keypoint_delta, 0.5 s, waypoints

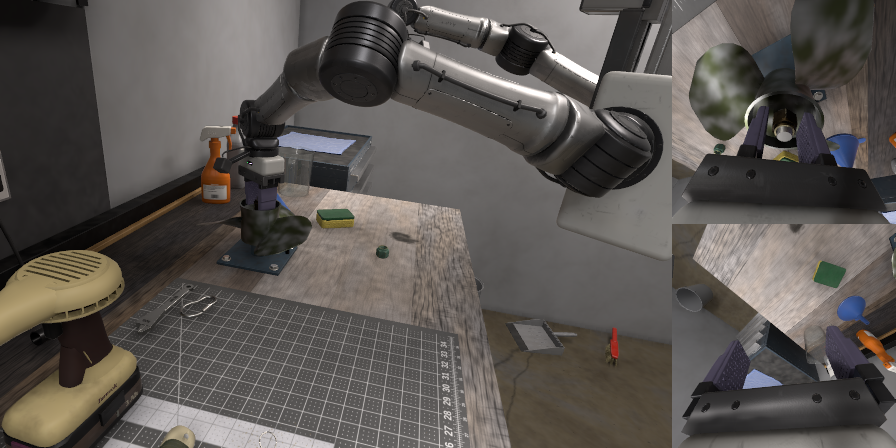R 156 59 1157, 0 100 0, -72 0 -69, 94. L -135 304 822, 0 100 0, -68 0 73, 37. Camera 438, 4 38 92, 100 -9 0

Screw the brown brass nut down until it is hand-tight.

R500500500 L500437500472499529527499471
